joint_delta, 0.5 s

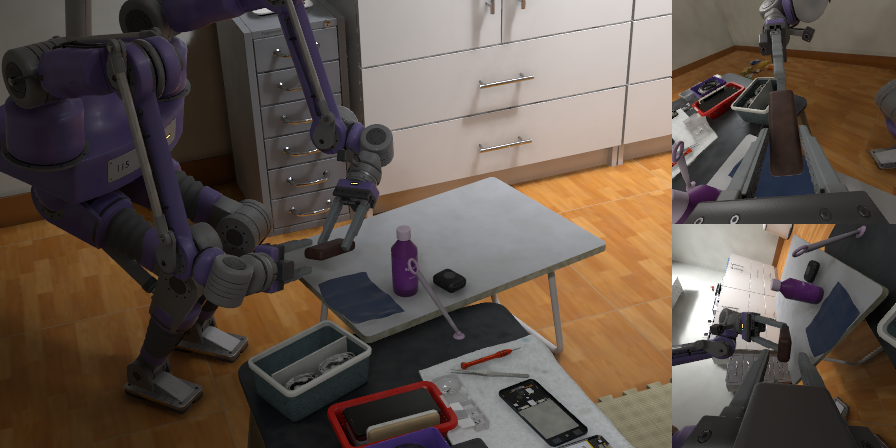R joints 18 65 153 73 99 -21, 432 -120 147, 7 95 -32, 7 -32 -94, 42. L joints 2 61 152 61 85 72, 440 -16 123, 0 -87 -49, -100 5 -9, 43. Torso joints 94. Camera 1264 -1478 1095, -43 76 -48, 89 46 -7

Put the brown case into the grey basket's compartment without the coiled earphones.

R473518513506475509500 L500500500500500500492
